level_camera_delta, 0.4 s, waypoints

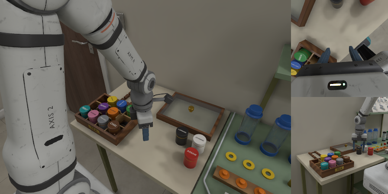R -29 527 454, -1 100 0, 17 0 -99, 62. Base. Camera 627, -3 63 78, 100 5 0

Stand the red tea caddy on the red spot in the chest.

R646502433500500499500 B500500500
